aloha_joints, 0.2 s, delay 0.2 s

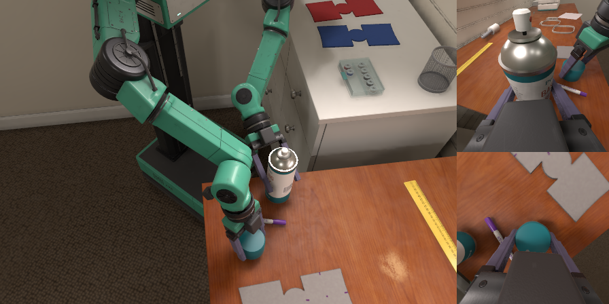R joints 85 46 -122 68 93 -42 27, 575 -362 770, 25 -1 -97, -3 -100 0, 65. L joints 64 -10 -122 57 -6 -44 114, 553 -209 830, 80 -39 -46, -44 -90 0, 65. Torso joints 754. Camera 742 -617 1575, -38 43 -82, 78 63 -3
[1.122, -0.172, -2.128, 1.003, -0.098, -0.774, 1.989, 0.82, 1.475, 0.806, -2.125, 1.192, 1.618, -0.735, 0.466, 0.81, 0.754]

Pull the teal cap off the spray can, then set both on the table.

[1.122, -0.173, -2.128, 1.003, -0.096, -0.774, 1.987, 1.00, 1.472, 0.803, -2.122, 1.185, 1.623, -0.736, 0.460, 0.99, 0.754]
